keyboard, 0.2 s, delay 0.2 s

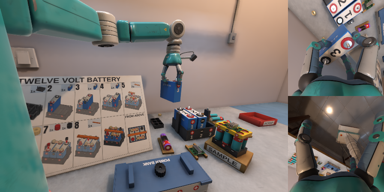R 456 -2 -173, 0 100 0, -99 0 -16, 126, tips 0 -75 122, 96 0 108, 0 74 123, -98 0 106. L 132 48 473, 0 100 0, 41 0 -91, 103, tips 0 55 123, 24 0 123, 0 -61 123, -24 0 123. Base. Head 46 14. Camera 282, 0 25 97, 100 0 0

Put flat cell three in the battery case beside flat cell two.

L> x14 B -2 3 -4.0
